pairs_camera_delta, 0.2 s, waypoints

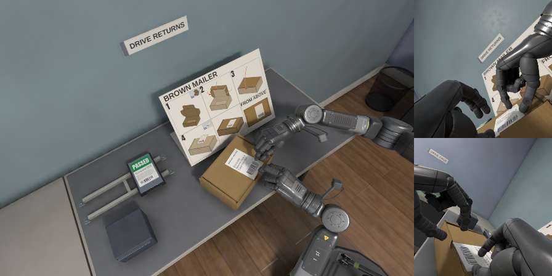R 185 69 826, -45 77 45, -77 -9 -63, 5, tips 15 32 124, 15 61 125, 6 43 74, -10 40 66, -22 39 60. L 191 120 772, -60 -5 80, 50 75 42, 24, tips 15 -28 124, 23 -66 125, 6 -67 125, -10 -40 66, -21 -39 59. Base. Camera 1644, -8 -56 -82

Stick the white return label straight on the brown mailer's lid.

R: position x=-1 y=+3 z=+0 rotation rx=-0.2 ry=-0.1 rz=+0.0 grip=-1 thumb thumb_x=+1 thumb_y=+1 thumb_z=+0 index index_x=+0 index_y=+1 index_z=+0 middle middle_x=+0 middle_y=+0 middle_z=+0 ring ring_x=-1 ring_y=+0 ring_z=+0 little little_x=+0 little_y=+0 little_z=+1 | L: position x=+0 y=+0 z=+0 rotation rx=+1.7 ry=+0.2 rz=-0.9 grip=+1 thumb thumb_x=+0 thumb_y=+1 thumb_z=+0 index index_x=+0 index_y=+0 index_z=+0 middle middle_x=+0 middle_y=-1 middle_z=+0 ring ring_x=+0 ring_y=+0 ring_z=+0 little little_x=+0 little_y=+0 little_z=+0 | base forward=+0 left=+0 turn_left=+0.0
